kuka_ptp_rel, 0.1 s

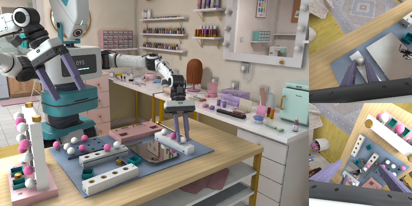R joints 143 60 -122 95 -63 78 -69, 509 -305 305, 36 25 -90, -91 -12 -39, 128. L joints 92 22 -104 57 103 -49 -8, 701 104 57, 39 -33 -86, -65 -76 0, 27. Torso joints 365. Base. Camera 1273 -779 503, -61 74 -27, 77 64 1

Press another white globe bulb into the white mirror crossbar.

R: PTP_REL {A1 -0.11, A2 -0.05, A3 -0.03, A4 -0.09, A5 0.00, A6 -0.07, A7 -0.07}
L: PTP_REL {A1 -0.11, A2 -0.13, A3 0.03, A4 -0.27, A5 0.07, A6 -0.02, A7 -0.16}
L: GRIP(41.9)
